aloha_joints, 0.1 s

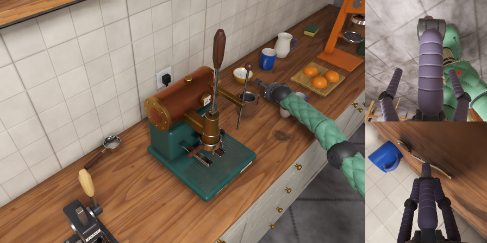R joints 67 50 8 21 -43 32 133, 291 -1053 31, 1 -83 -55, -1 55 -83, 27. L joints -25 45 -9 84 -19 69 33, 571 -16 55, 0 0 -100, 0 -100 0, 102. Torso joints 96. Camera 690 138 995, 1 -71 -71, -100 -2 0
[-0.433, 0.791, -0.152, 1.464, -0.339, 1.208, 0.581, 1.00, 1.172, 0.875, 0.137, 0.372, -0.745, 0.565, 2.317, 0.27, 0.096]

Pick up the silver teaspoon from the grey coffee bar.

[-0.433, 0.791, -0.152, 1.464, -0.339, 1.209, 0.581, 1.00, 1.174, 0.924, 0.097, 0.348, -0.732, 0.571, 2.299, 0.27, 0.096]
